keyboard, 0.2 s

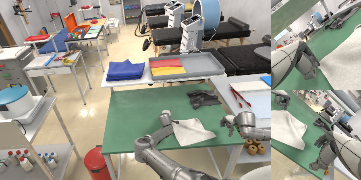R 502 928 787, 0 100 1, -7 -1 100, 69, tips 12 8 134, 25 94 135, 7 94 135, -11 94 131. L 157 1013 997, 5 96 27, -18 27 -95, 0, tips 23 -48 87, 20 -43 130, 6 -47 81, -11 -44 72. Base. Camera 1028, -6 57 82, 99 10 0

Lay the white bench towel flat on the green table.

R> a1 w3 x1 L> w8
